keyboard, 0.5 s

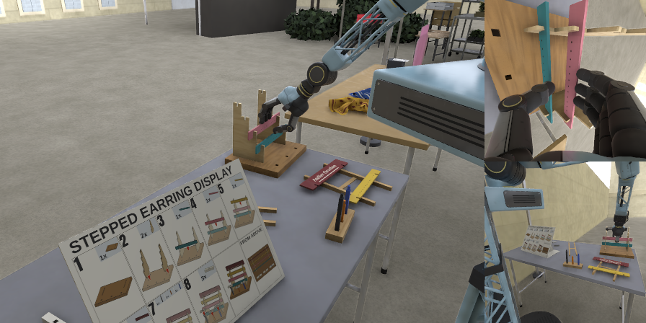R 123 512 1392, -56 77 32, -66 -64 38, 37, tips 0 -32 176, 30 28 178, 0 29 178, -30 28 178. Base. Camera 662, 1 44 90, 100 -1 0

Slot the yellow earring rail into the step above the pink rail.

> d69 r5 s53 k4 l7 z6 thumb 0 -4 1 index 0 5 0 middle 0 5 0 ring 0 5 0
